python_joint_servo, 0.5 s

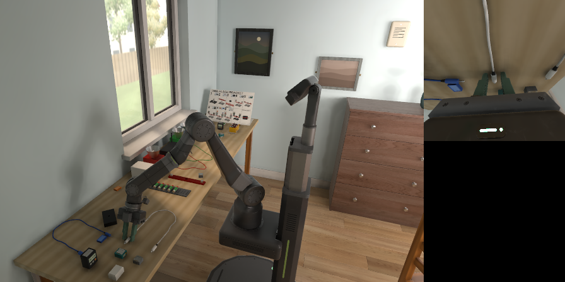R joints -41 41 80 26 45 -65, 484 389 15, 0 41 -91, -100 -1 0, 28. Torso joints 335. Base. Camera -171 1144 870, 32 -86 -40, -94 -35 1
arm.servo_j([-0.724, 0.719, 1.395, 0.452, 0.791, -1.136])
arm.gripper.move(0.028)
torso.move(0.335)
base.move(0.000, 0.000, 0.000)

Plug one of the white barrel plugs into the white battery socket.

arm.servo_j([-0.725, 0.720, 1.394, 0.452, 0.791, -1.135])
arm.gripper.move(0.000)
